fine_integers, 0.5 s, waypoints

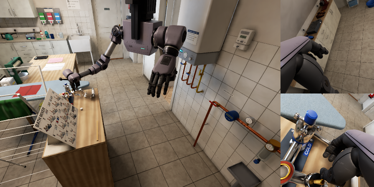R 429 -515 92, 13 10 -99, -76 -63 -17, 25, tips 15 33 122, 23 74 126, 5 73 125, -11 40 66, -27 38 59. L 592 425 530, 0 0 -100, -100 0 0, 96, tips 15 12 123, 26 -105 124, 5 -106 125, -16 -106 122, -40 -102 103. Base. Camera 1061 608 831, -72 -41 -57, -51 86 3
42925,-51485,9223,-27025,12771,-1091,2521,1464,3295,12213,2287,7361,12583,500,7273,12534,-1128,3981,6599,-2705,3761,5906,59226,42468,52954,22213,-22208,2,9600,1504,1200,12308,2592,-10544,12443,500,-10620,12530,-1612,-10633,12168,-3972,-10202,10318,0,0,0

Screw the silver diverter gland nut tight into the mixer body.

44663,-50088,9168,-27053,12657,-1077,3993,1248,1712,12424,2337,7338,12582,500,7332,12534,-1153,4004,6536,-2710,3760,5915,59251,42478,52982,22221,-22209,3,9600,1500,1194,12310,2592,-10540,12445,500,-10616,12531,-1612,-10632,12168,-3972,-10201,10319,16,8,7
